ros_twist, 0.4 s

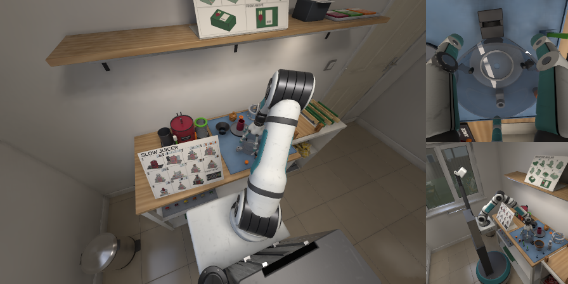R 495 -308 104, 0 0 -100, -50 87 0, 158, tips 0 -89 147, 85 -27 147, 52 72 147, -52 72 147, -85 -27 147. Base. Head -20 52. Camera 13 159 857, 58 -21 -79, -34 -94 0

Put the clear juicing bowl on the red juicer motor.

twist: {linear: {x: 0.000, y: 0.000, z: -0.023}, angular: {x: 0.00, y: 0.00, z: 0.00}}
gripper: {position: 0.158}
thumb: {thumb_x: 0.000, thumb_y: 0.000, thumb_z: 0.000}
index: {index_x: 0.000, index_y: 0.000, index_z: 0.000}
middle: {middle_x: 0.000, middle_y: 0.000, middle_z: 0.000}
ring: {ring_x: 0.000, ring_y: 0.000, ring_z: 0.000}
little: {little_x: 0.000, little_y: 0.000, little_z: 0.000}
cmd_vel: {linear: {x: 0.000, y: 0.000}, angular: {z: 0.000}}
head: {pan: 0.00, tilt: 0.00}
